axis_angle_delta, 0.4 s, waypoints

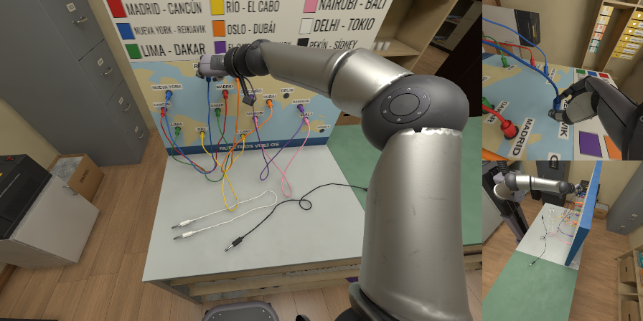R 679 31 355, 76 18 -63, -1 97 26, 13, tips 13 21 105, 13 57 105, 6 36 61, -9 34 55. Base. Head -6 49. Camera 129 -9 609, 66 -7 -75, -10 -99 0

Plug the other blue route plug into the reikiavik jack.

position: -0.3 0.0 0.2; gripper: 1.2; thumb: 0.0 -0.1 0.0; index: 0.0 0.0 0.0; middle: 0.0 0.0 0.1; ring: 0.0 0.0 0.0
base: 0.0 0.0 0.0
